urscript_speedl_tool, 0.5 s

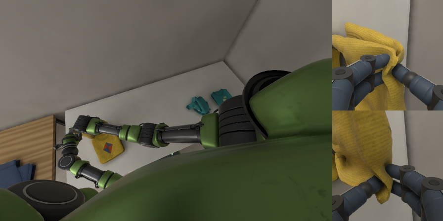R -480 734 260, -40 69 60, -23 -71 67, 0, tips 0 -12 144, 12 5 147, -12 6 147. L -594 735 185, -40 69 60, -20 -70 68, 0, tips 0 13 144, 12 -5 146, -12 -5 146. Base. Camera 964, 0 90 43, 100 0 0

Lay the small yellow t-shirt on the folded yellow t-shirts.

speedl(in_tool([-0.015, -0.085, -0.028, 0.00, 0.00, 0.00]), a=5) # right
rq_move(255) # right
set_thumb([0.000, 0.000, 0.000]) # right
set_index([0.000, 0.000, 0.000]) # right
set_middle([0.000, 0.000, 0.000]) # right
speedl(in_tool([-0.019, -0.085, -0.029, 0.00, 0.00, 0.00]), a=5) # left
rq_move(255) # left
set_thumb([0.000, 0.000, 0.000]) # left
set_index([0.000, 0.000, 0.000]) # left
set_middle([0.000, 0.000, 0.000]) # left
set_base([0.000, 0.000, 0.000])
